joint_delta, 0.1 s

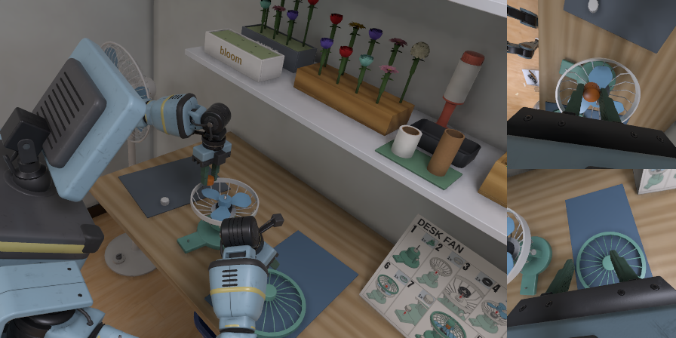R joints 96 48 -53 112 -123 86 42, 595 -231 166, 58 13 -80, 20 -98 -1, 66. L joints 129 13 -84 64 -83 102 152, 600 77 207, -2 -2 -100, 98 18 -2, 28. Torso joints 380. Base. Camera 55 -749 967, 53 62 -58, 81 -57 14

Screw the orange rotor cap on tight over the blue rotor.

R464543506501489469496500 L502411488358485488555472 B500500500
